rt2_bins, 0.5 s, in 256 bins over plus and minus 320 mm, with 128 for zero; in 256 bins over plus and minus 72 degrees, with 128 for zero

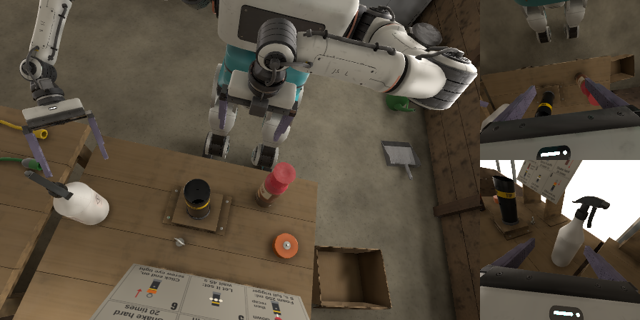R 510 -452 158, 73 54 -41, 63 -76 13, 128. L 370 -18 301, 0 0 -100, 0 100 0, 128. Base. Camera 712 -51 845, -42 4 -91, -18 97 13

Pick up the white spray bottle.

0 134 121 123 138 135 113 0 128 128 128 128 128 128 0 128 128 128
